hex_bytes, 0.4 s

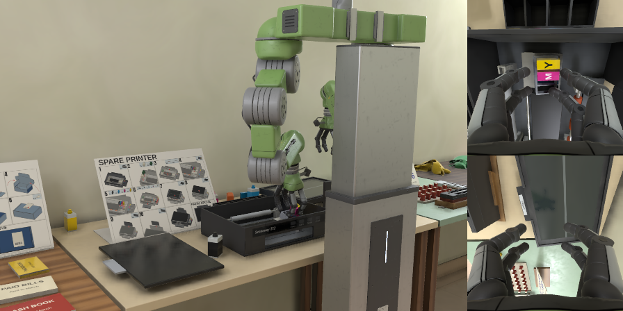R 411 347 2127, 0 100 0, -56 0 83, 59, tips 18 -37 146, 18 37 146, -18 36 146, -18 -37 147. L 200 491 1706, 4 98 22, 55 16 -82, 47, tips 18 31 146, 18 -32 146, -18 -31 146, -18 14 145. Base. Camera 567, 0 17 99, 100 0 0

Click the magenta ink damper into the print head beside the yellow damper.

7FF804803800800800882800800800800800800800800800800800800800800800800800800A118008008008008008008008008008007B0802800800800
